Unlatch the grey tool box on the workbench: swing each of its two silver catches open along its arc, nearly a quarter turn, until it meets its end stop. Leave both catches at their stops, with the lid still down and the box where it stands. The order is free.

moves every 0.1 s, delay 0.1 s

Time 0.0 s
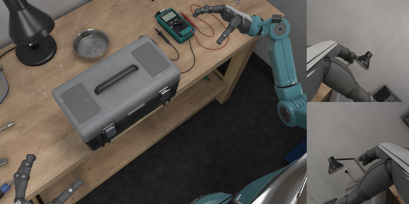C564 R541672401416498446447487584096t515488623i521606624m504606625e619721354 L446655287543494590590510458096t515512623i521394624m504394625e489720221

hold
Lt507496501i500497499m500499500
Lt537474501i501491496m500491499
Lt558443487i503475486m500478495
Lt550418467i505470479m500461483
Lt510412453i504473478m500465479
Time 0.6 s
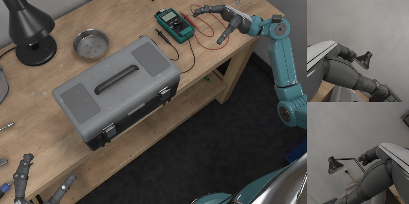C564 R541672401416498446447487584096t515488623i521606624m504606625e619721354 L446655287543494590590510458082t565475619i523378617m504377623e489720221

Lt485439464i503484485
Li501494494m500491491
Lt487490496i499500500m500499499
Lt495506506i493526520m500520515
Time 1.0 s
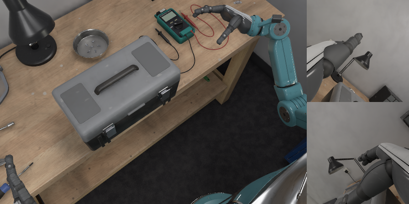C564 R541672401416498446447487584096t515488623i521606624m504606625e619721354 L446655287543494590590510458032t562400576i526359601m504348603e489720221

Lt492521512i491559528m500575519
Lt482535511i493579520m501601484
Lt471543500i497562506m502579455
Lt472537495m502534455
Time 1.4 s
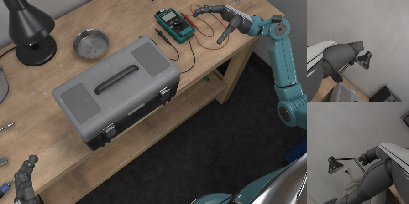C564 R541672401416498446447487584096t515488623i521606624m504606625e619721354 L446655287543494590590510458000t550418588i517414629m504423620e489720221

Lt481521494i500510498m501506479
Lt491510496i500503499m501501494
Lt497502497i500503499m500500498
L502504503498499503500t498503497i501506498
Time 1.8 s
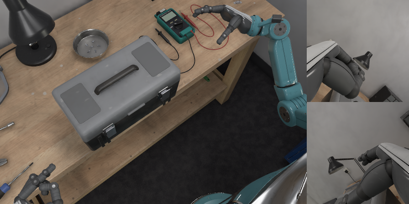C564 R541672401416498446447487584096t515488623i521606624m504606625e619721354 L446655287543494590590510458000t523453583i516446626m506456576e489720221

L504510507496498507500
L507516512494496511500
L509520515492495513500i500501500
L510522516491495514500
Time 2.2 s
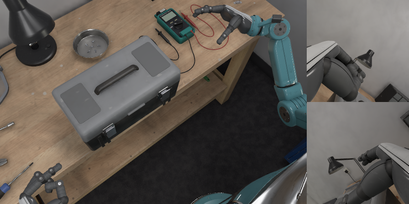C564 R541672401416498446447487584096t515488623i521606624m504606625e619721354 L448661291539506592590519461000t521456580i517452624m506456575e493722221

L509523516491495515500
L510523516491496515500
L510523516491496515500
L510523516491495515500
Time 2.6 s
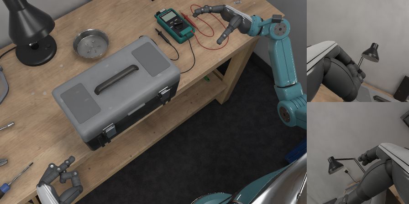C564 R541672401416498446447487584096t515488623i521606624m504606625e619721354 L452671298529526592587533464000t521456580i517452625m506456575e498725220

L510522516491495515500
L510522516491495515500
L510523517491495515500
L511523517491495515500
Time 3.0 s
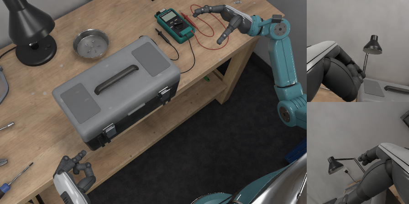C564 R541672401416498446447487584096t515488623i521606624m504606625e619721354 L455681304516541590581546465000t521456580i517452625m506456575e502728220

L511523517491495515500
L511523517491495515500e520509508
L511523517492495515500e521509510
L511524517491495514500e521508509
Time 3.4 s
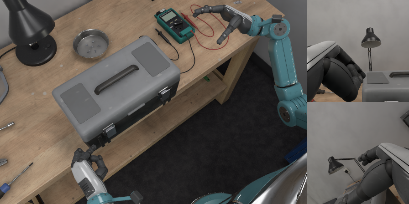C564 R541672401416498446447487584096t515488623i521606624m504606625e619721354 L459691311498555584572559463000t521456580i517452625m506456575e510731222

L511524517491495514500e522507509
L510523517491495515500e519505505
L510525517491495515500e515504501
L509522515492496513500e512503500
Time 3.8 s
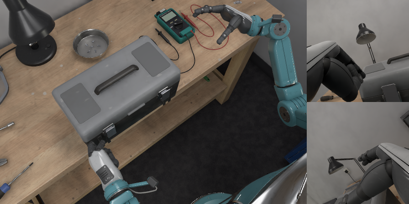C564 R541672401416498446447487584096t515488623i521606624m504606625e619721354 L463702318479563575561568460000t521456580i517452625m506456575e519734225

L508517512494497510500e508502500
L505510507496498506500e504500499
Le501500499
L500501500500500501500
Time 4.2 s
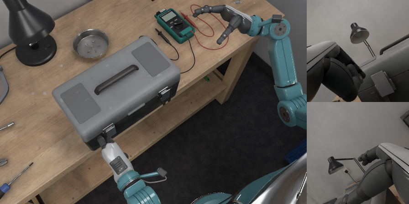C564 R541672401416498446447487584096t515488623i521606624m504606625e619721354 L466710323465565567552573456000t521456580i517452625m506456575e523735225

hold
hold
L499499503
L497498515e487499510
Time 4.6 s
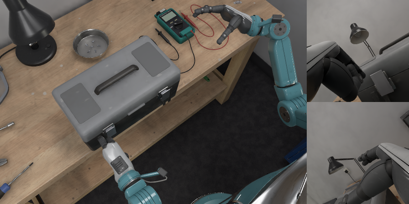C564 R541672401416498446447487584096t515488623i521606624m504606625e619721354 L466710323465565568551574456000t521456580i517452625m506456575e523735226

L495499526e482498519
L496503525e486498517
L499507517e492499508
L500510509e498500501
